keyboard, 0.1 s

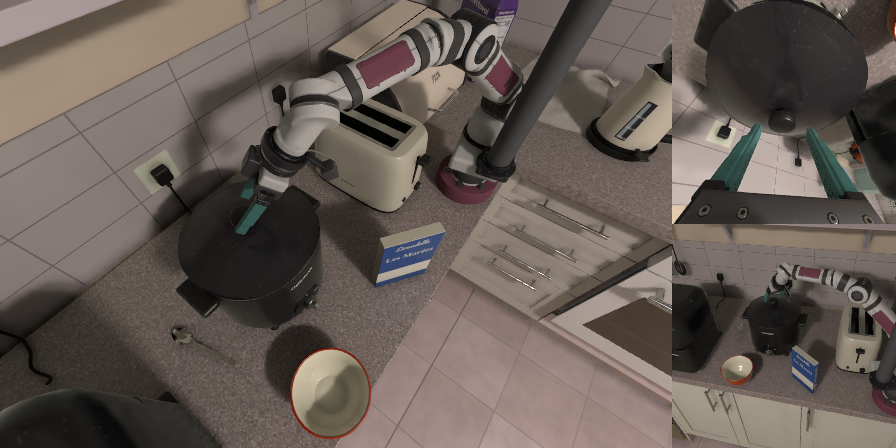R -164 436 324, -56 83 -3, 5 0 -100, 65. Camera 726, -1 83 56, 100 1 0

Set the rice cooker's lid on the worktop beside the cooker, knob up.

> a2 f6 x2
